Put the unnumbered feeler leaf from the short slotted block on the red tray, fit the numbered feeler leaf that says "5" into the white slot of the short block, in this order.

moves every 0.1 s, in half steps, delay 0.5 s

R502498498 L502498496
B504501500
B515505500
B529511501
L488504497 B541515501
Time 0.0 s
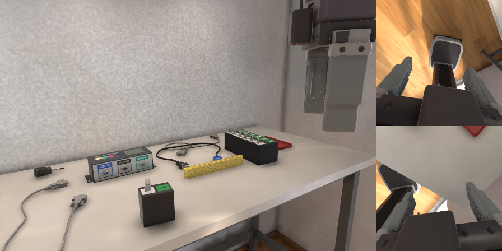C513 R619541467500600499526501597094e629425430 L542518322500600500526500597094e585410303

B550518501
B554519501
L500500500 B553519501
B547516501
B538513501
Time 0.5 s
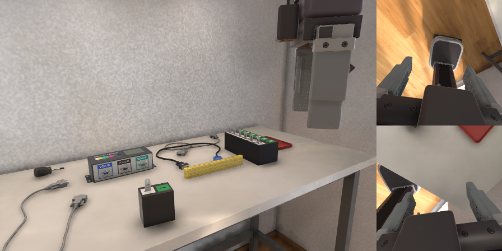C513 R609541466500600499526501597094e616424429 L531518320500600500525500597094e573410302

B525509500
hold
hold
R508498499
hold
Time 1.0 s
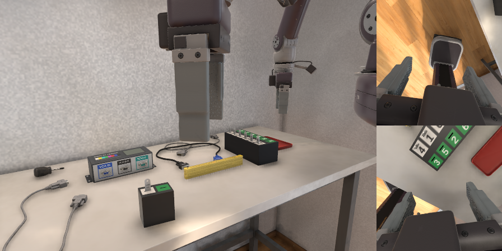C513 R580541464501600499526500597094e593425428 L503519318501600500525500597094e550410300

hold
hold
hold
hold
hold
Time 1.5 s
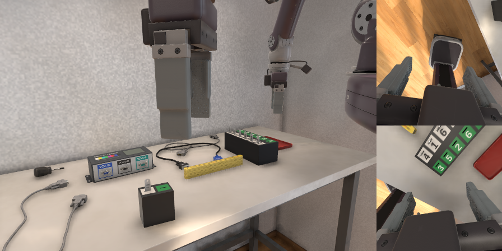C513 R578541463500600499526501597094e586424427 L501518318500600500525500597094e544410299

hold
R489500485496510500460
R472502470492522499460
R452506450486536499460
R439508435480548500476
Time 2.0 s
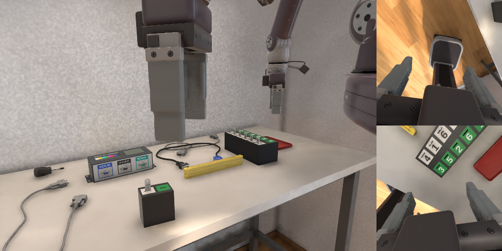C513 R576541463500600499526501597094e586425427 L500518318501600500525500597094e543410299

R432510426476554500500
R428510422476558500500
R426510422476560500500
R424510423476560502500
R424510423476558502500
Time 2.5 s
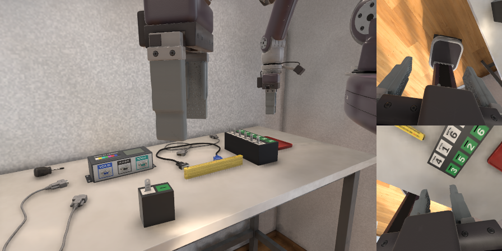C513 R567542454500599490549509586030e580425426 L500518318501600500525500597094e543410299

R426510424474558502500
R424508423474560502500
R424508425476558502500
R424508427476558502500
R424508427476560502500
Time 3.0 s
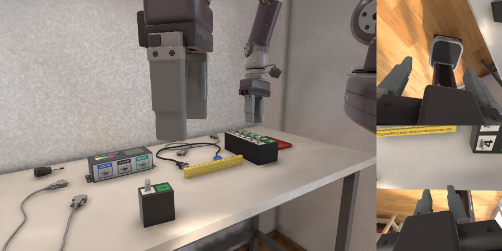C513 R547546434491595471587522545030e570429424 L500518318500600500525500597094e543410299

R424506429476560502500
R424506429476560502500
R424508431476560502500
R424508431476558502500
R423506433476558502500
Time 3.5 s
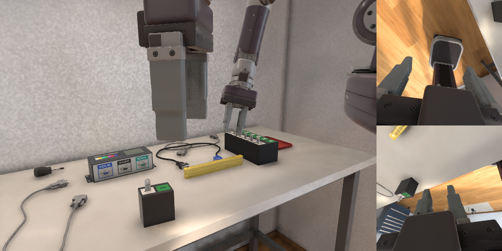C513 R526549414473588461596524487030e560433419 L500518318500600500525500597094e544410299

R425506433476560502500
R427508436478558502500
R431508438480556502500
R448504451484544501500
R466502469488528501500
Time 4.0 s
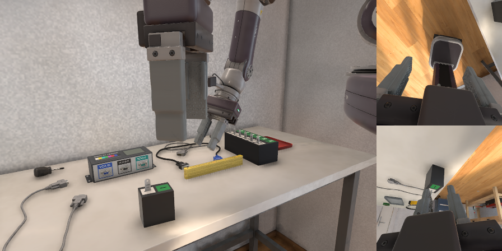C513 R505552395452580463574514434030e549439407 L500518318500600500525500597094e544410299

R483500485494514501500
hold
hold
hold
hold
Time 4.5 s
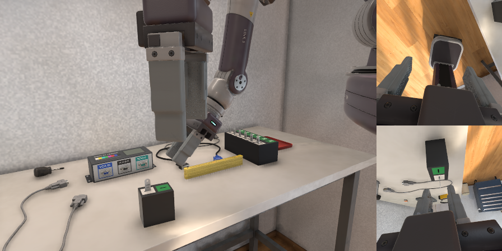C513 R489554382439575474539501408030e543444392 L500518317501600500525500597094e544410299

hold
hold
R502496498
hold
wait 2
R492508497
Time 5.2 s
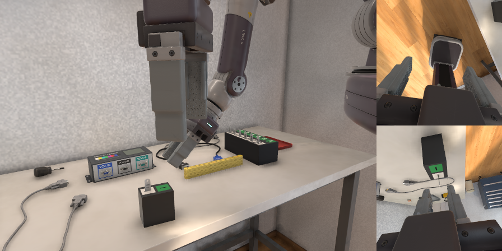C513 R488554381438574475538500407030e542444391 L500518317501600500525500597094e544410299

R483518493500502500500
R471530488
R463536487500502500486
R469534487
R475528490
R481522492
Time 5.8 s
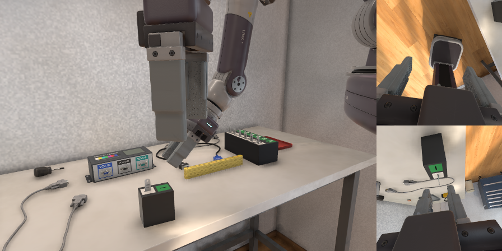C513 R487555381438574475537500407030e541446390 L500518317501600500525500597094e544410299

R487518493500500502500
R494508496
hold
hold
R502500500500500500484
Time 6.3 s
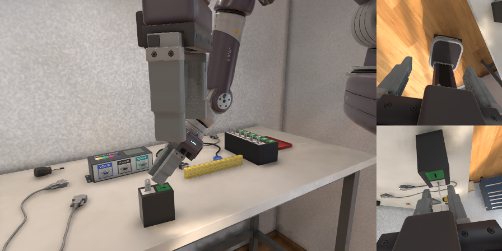C513 R478564378438575476537500407020e535456388 L500518317501600500525500597094e544410299

hold
hold
hold
R502492498
R502480498
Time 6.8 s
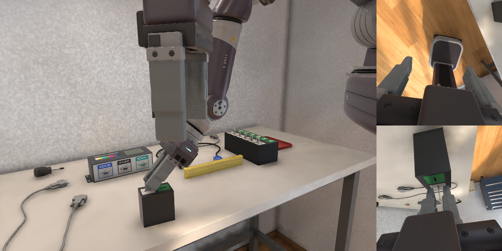C513 R476566377438574476537500407002e534457388 L500518317501600500525500597094e544410299

R502460500
R504440500
R504424498
R502416498
R500424500
R500442500
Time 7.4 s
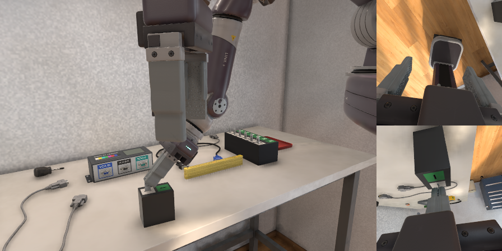C513 R476563377438574475537500407000e536453387 L500519318501600500525500597094e544410299

R500464500
R500482500
hold
hold
hold
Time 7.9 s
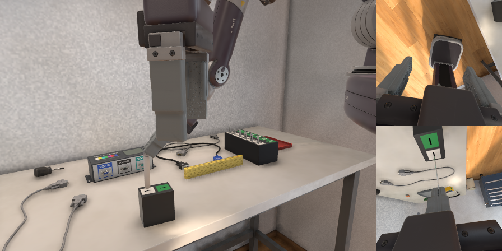C513 R477544377437574476536500407000e543437386 L500518317501600500525500597094e544410299

R515500511504498498500
R532500529508494499500
R554500551514488497500
R571502568518484496500
R578502579521484494500e528478545 Le498502500
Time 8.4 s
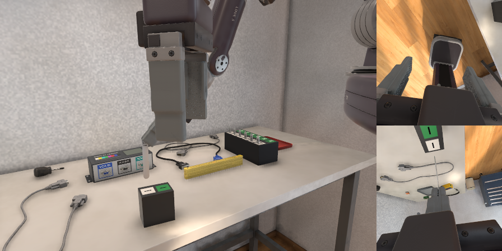C513 R477541377438574476537500407000e544436386 L500518317501600500525500597094e544410299

R581502581523484494500e532480545
R581502581525482494500e539482541
R581504581525482494500e541486542
R581502581523482494500e541488542
R581502581523482492500e543488540
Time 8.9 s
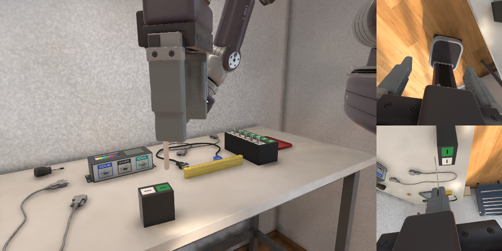C513 R491541392442579479547511412000e550432395 L500518317501600500525500597094e544410299

R581502583525482492500e545490538
R581502581525484494500e545492536
R581502581525484494500
R581502583525482492500
R581502583523482492500
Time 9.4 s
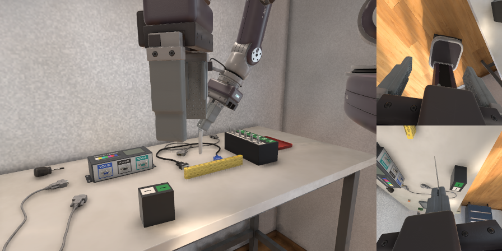C513 R510542411448584486560525424000e559428404 L500518318501600500525500597094e544410299

R581500583523484492500
R581500583525484492500
R581500581525482494500
R581498581525482494500
R581498583525484492500
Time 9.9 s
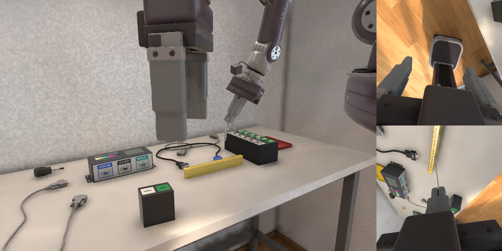C513 R532543434454589497573536442000e572426414 L500518318501600500525500597094e543410299

R581500583525484492500
R579498581525482492500
R579498583525482492500
R581498583525484494500
R581498583525484494500
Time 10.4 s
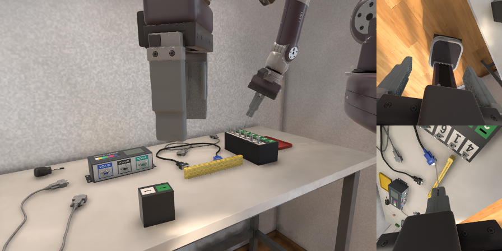C513 R553543456457590509583543463000e585427422 L500518318501600500525500597094e543410299

R581498583525482492500
R579498583525482492500
R578504579525482494500e544536530
R570524572529480492500e541546534
R561546563531480493500e538568529 Le502500500
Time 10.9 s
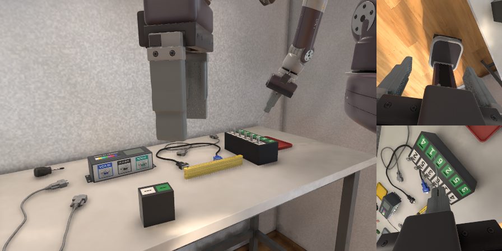C513 R576543481459589522589544489000e600433430 L500518318501600500525500597094e543410299

R540572546531480493500
R524590526531478493500
R511600511531480493500
R504600504529482492500
R500586500523486494500
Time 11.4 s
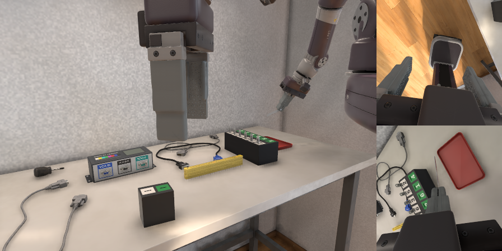C513 R594547500459585533591539513000e609441437 L500518318500600500525500597094e543410299

R500564500516490495500
R500546500512494497500
R500532498
R500516498504500498500
hold
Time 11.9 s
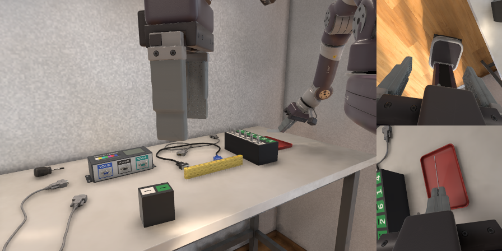C513 R598574505456577546588526540000e615472441 L500518318500600500525500597094e543410299

R500498498500500500500
R500498498
hold
hold
hold
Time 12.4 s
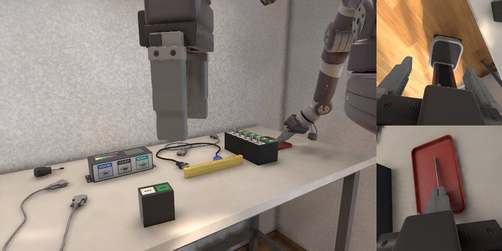C513 R598582505455575549587522545000e615481440 L500518318500600500525500597094e543410299

hold
hold
hold
R498498498500500500530
hold
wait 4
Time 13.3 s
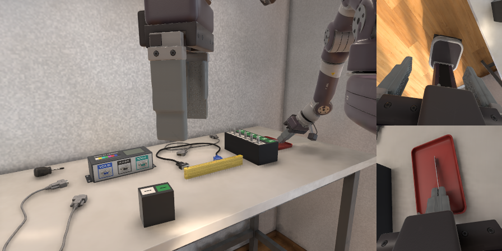C513 R598582505455575549587523545004e615481440 L500518318500600500525500597094e543410299

R502480496498500498500
R502460496495500494500
R501432494489498489500
R497410494485498487500
R481406488481498482500
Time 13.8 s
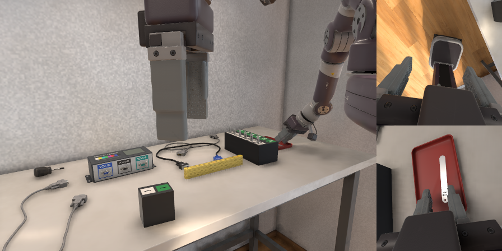C513 R598582505455575549587523545030e615481440 L500518318500600500525500597094e543410299

R459414483476498478500
R432440478474496478500
R412466474474496478500
R402490472476498478500
R400502471480498478500
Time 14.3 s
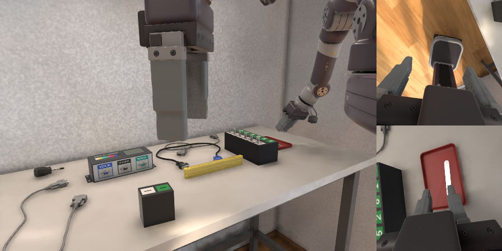C513 R597564504464584540589518543030e611459440 L500518318500600500525500597094e543410299

R398504469480498480500
R400504469479498482500
R402504470479498482500
R408504472481498482500
R432502478485498487500
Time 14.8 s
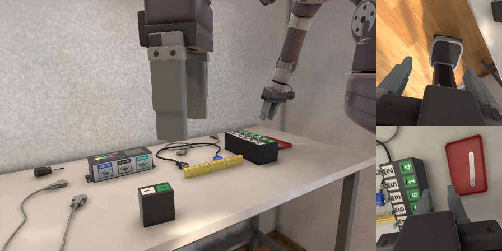C513 R574556498482596520590508542030e590445444 L500518318500600500525500597094e543410299

R455500484491500491500
R479498492
hold
hold
hold
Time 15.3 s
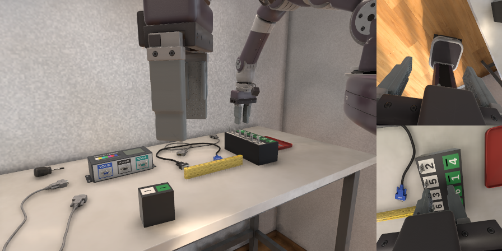C513 R550558491499600502590500543030e570451444 L500518318501600500525500597094e544410299

hold
hold
R498510498
R498522498498498500486
R498530498
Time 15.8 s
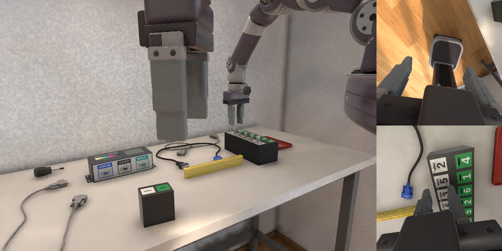C513 R547558490500600501590500543030e568452444 L500518318500600500525500597094e544410299

R498534500500500502500
R500530498
R502522498
R500510498
R500502496
hold
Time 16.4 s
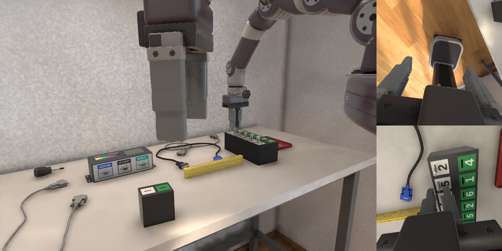C513 R546564490500600499590500544016e567458445 L500518318501600500525500597094e544410299

R502498498500500500484
hold
hold
hold
R500496496
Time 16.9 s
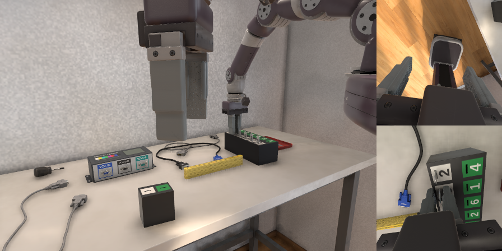C513 R546568490500600500590501543016e567461446 L500518318501600500525500597094e544410299

R500486496
R500470498
R500448498
R500430498
R502418496
R500414498
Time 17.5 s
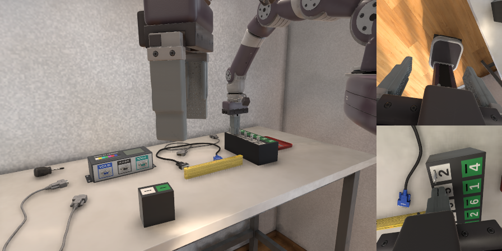C513 R546568490500600500590500543000e567461446 L500518318501600500525500597094e544410299

R500430498
R502450496
R502474496
R502490498
hold
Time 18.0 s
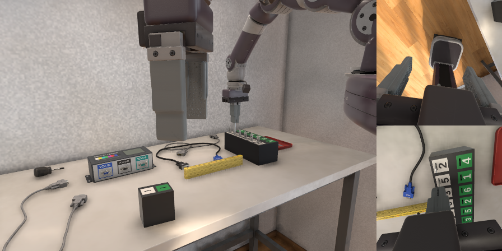C513 R546552490500600500590500543000e569447442 L500518318501600500525500597094e544410299

hold
hold
hold
hold
R502496496
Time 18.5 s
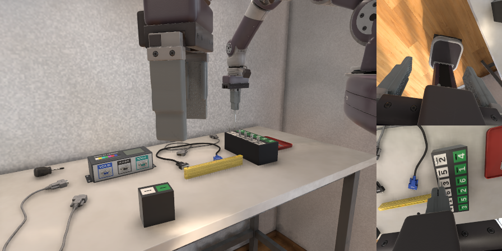C513 R546543490500600500590501543000e570443440 L500518318501600500525500597094e544410299

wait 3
R491498483500494500500
R481498464500488500500
R465496439500478500500
R453496420500470500500
R445496409500466500500
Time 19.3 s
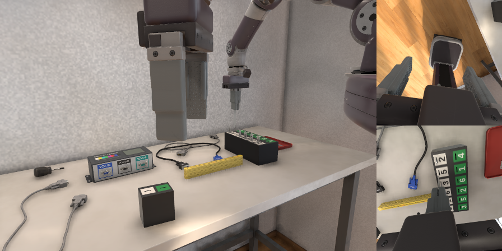C513 R546543490500600499590501543000e570443440 L500518318501600500525500597094e544410299

R444496407500466500500
R446498405500466500500
R446498405500466500500
R444498405498466502500
R444498405498464502500
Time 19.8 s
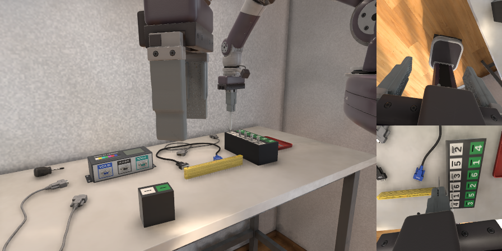C513 R537543476500600500580500559000e563437431 L500518318501600500525500597094e544410299

R444498405498464500500
R444498405498466500500
R444498405500466502500
R444498407500464502500
R444498407498464500500
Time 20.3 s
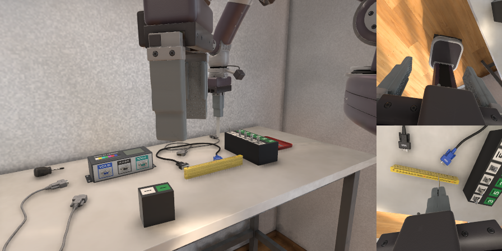C513 R522543451500600500558500582000e554432418 L500518318501600500525500597094e544410299

R444498405498466500500
R444498405498466502500
R444498405498466502500
R444498407498464502500
R444498407500464502500
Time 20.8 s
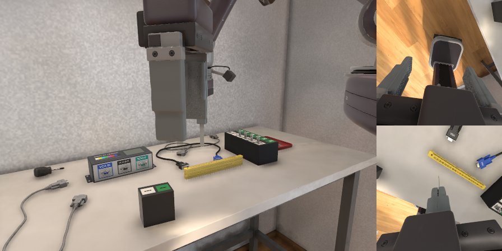C513 R507543426500600501528499596000e545432404 L500518318501600500525500597094e544410299

R444498407500466500500
R444498407498466500500
R443506409498466502500
R449516415498468502500
R467524443500478502500
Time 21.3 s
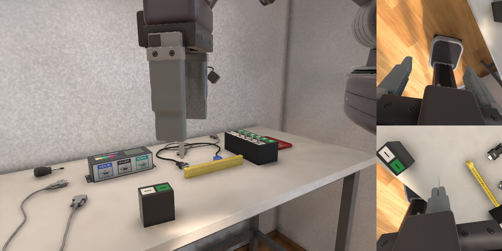C513 R493543404500600500499500600000e539434392 L500518318501600500525500597094e544410299

R484528473500490502500
R495518492
R500506498
hold
hold
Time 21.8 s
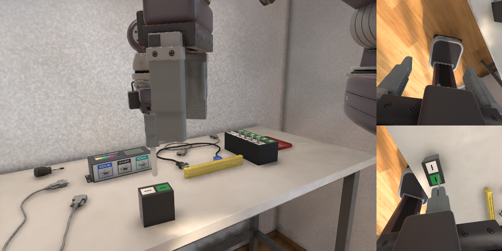C513 R477546378501600501466500594000e530444377 L500518317500600500525500597094e544410299

hold
hold
R502498502
R502498504
hold
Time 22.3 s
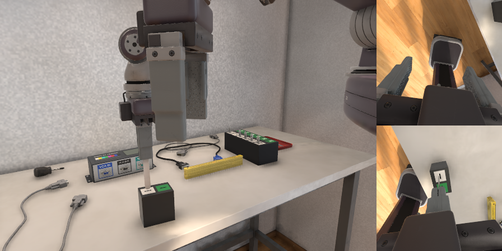C513 R476549376500600500464500593000e529446376 L500518317501600500525500597094e544410299

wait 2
R502502500
R502504502
R502506502
R502506500
R502506500
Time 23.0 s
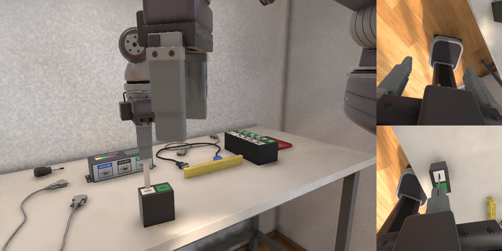C513 R476549376500600500464500593000e529446376 L500518317501600500525500597094e544410299

R502508500
hold
hold
hold
R504512500
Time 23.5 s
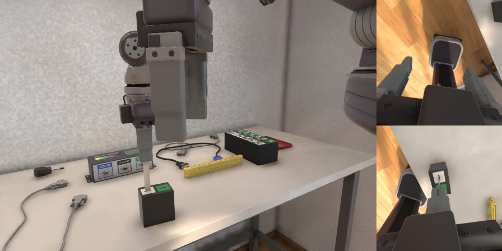C513 R475551377500600500464500593000e528448377 L500518317501600500525500597094e544410299

R504528500
R502542500
R502548498
R502548498
R502542500
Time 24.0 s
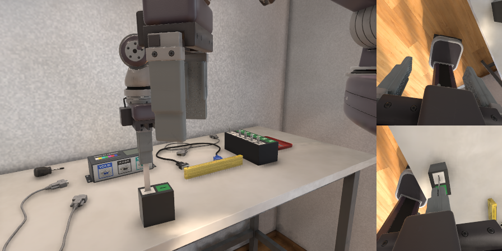C513 R476553377500600500464500593000e528449377 L500518317501600500525500597094e544410299

R502530500
R502518498
R502508498
hold
hold
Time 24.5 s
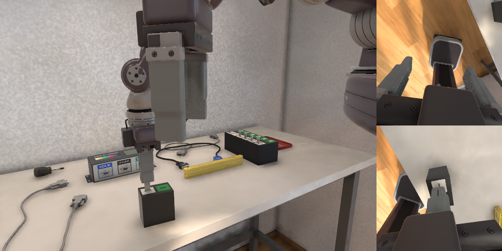C513 R476566377500600501464500593000e524458376 L500518317501600500525500597094e544410299

R502500500498498500530
hold
hold
hold
R502496500500502500540
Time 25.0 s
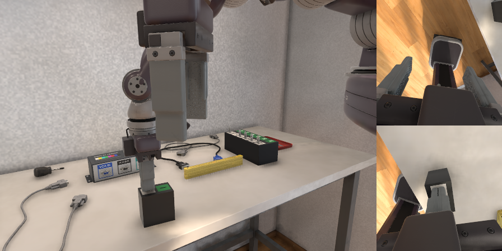C513 R476568377500600501464500593000e524460376 L500518317501600500525500597094e544410299

R502484500500500500540
R502468500500500502535
R504446500
R504426500
R504416500
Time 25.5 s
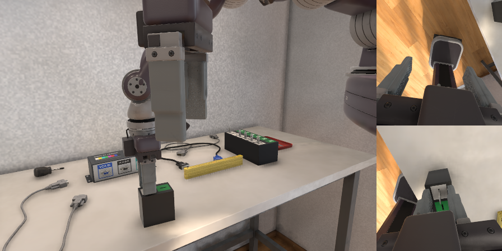C513 R476568377500600500463500593044e524460377 L500518317501600500525500597094e544410299

R502416500
R502436500
R502460500
R502480500
hold
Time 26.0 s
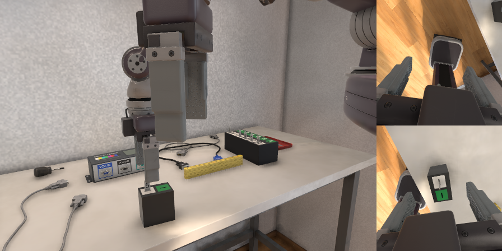C513 R476555377499600500463500593094e527452377 L500518317501600500525500597094e544410299

hold
R502498500
hold
hold
hold
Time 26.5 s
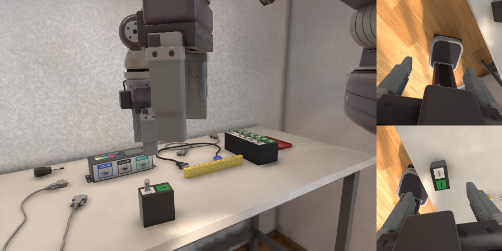C513 R476543377499600500463500593094e531443377 L500518317501600500525500597094e544410299

hold
hold
hold
hold
hold
